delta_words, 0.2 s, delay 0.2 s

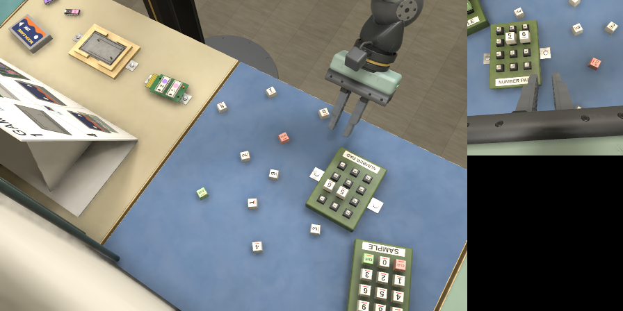R 113 745 391, -35 78 -52, -83 0 55, 19. Base. Camera 822, -10 90 42, 99 11 0

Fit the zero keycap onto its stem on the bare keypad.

R right 4 down 2 away 48 cw 26 B500500500
